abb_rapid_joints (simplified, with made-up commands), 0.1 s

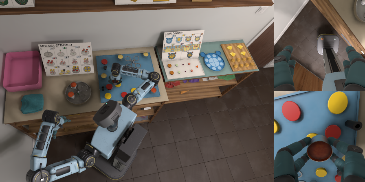R joints 102 106 -104 130 85 -91 -9, 313 -411 109, -1 -1 -100, 84 55 -1, 33, tips 19 -24 130, 19 25 131, -19 26 131, -19 -25 131. L joints 144 53 -105 119 -48 101 -24, 328 178 348, 0 0 -100, 0 -100 0, 112, tips 19 66 131, 19 -66 131, -19 -66 131, -19 66 131. Torso joints 660. Base. Camera -116 271 1607, 13 -43 -89, -83 -54 14
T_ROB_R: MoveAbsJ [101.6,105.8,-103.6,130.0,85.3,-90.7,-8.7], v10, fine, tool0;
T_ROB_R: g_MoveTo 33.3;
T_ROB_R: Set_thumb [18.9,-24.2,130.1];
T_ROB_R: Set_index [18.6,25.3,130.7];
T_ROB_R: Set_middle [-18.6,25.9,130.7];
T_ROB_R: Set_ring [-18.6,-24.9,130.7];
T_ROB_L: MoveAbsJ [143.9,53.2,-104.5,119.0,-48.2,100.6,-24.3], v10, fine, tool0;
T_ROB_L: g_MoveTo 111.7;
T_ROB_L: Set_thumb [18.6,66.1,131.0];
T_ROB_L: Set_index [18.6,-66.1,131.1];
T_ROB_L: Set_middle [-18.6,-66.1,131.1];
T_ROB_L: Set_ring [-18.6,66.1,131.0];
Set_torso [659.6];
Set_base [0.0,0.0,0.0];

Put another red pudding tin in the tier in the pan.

T_ROB_R: MoveAbsJ [100.4,89.0,-103.9,128.4,87.7,-87.3,6.0], v800, fine, tool0;
T_ROB_R: g_MoveTo 18.5;
T_ROB_R: Set_thumb [18.3,-10.0,125.4];
T_ROB_R: Set_index [18.6,2.0,122.6];
T_ROB_R: Set_middle [-18.6,2.6,122.3];
T_ROB_R: Set_ring [-18.6,-2.2,122.7];
T_ROB_L: MoveAbsJ [143.9,53.3,-104.5,119.1,-48.1,100.7,-24.3], v10, fine, tool0;
